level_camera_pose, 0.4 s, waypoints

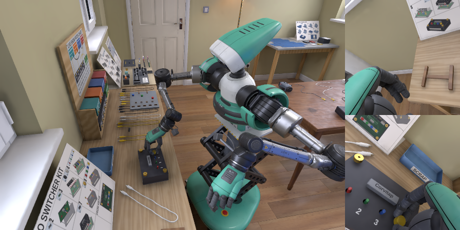R -89 739 806, 0 100 -1, -97 -1 -25, 8, tips 15 34 124, 24 57 125, 6 58 124, -10 43 55, -22 42 51. L 150 600 421, -1 100 -1, 71 1 70, 25, tips 15 -27 125, 24 -67 126, 6 -67 126, -10 -41 66, -21 -39 60. Base. Camera 805, 0 54 84, 100 -1 0
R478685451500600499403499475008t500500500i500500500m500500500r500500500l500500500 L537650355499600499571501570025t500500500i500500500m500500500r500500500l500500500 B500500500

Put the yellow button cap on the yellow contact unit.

R478685452500600499403500476000t503522492i498489496m499491496 L537650355498600499571501570025m499499499
